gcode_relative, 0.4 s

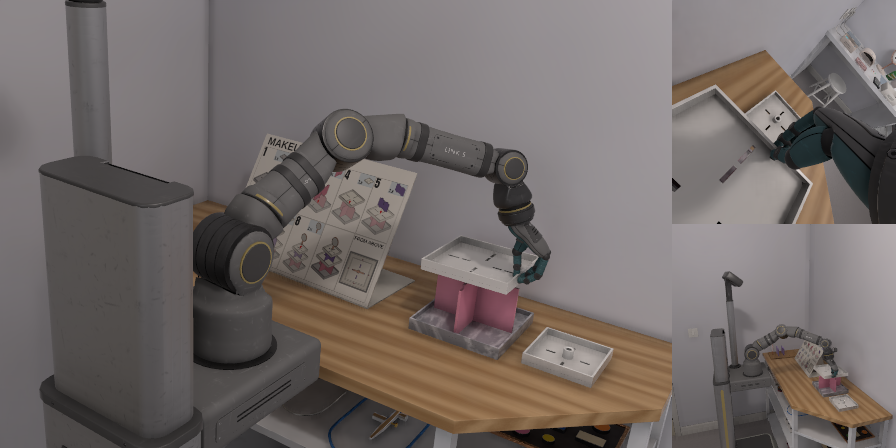R 553 -283 152, 7 28 -96, 10 -96 -27, 0, tips 13 34 104, 17 44 105, 4 44 104. Base. Camera -760 -715 736, 78 51 -36, 56 -82 6

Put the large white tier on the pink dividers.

G91 G1 X-0.3 Y0.4 Z-1.3
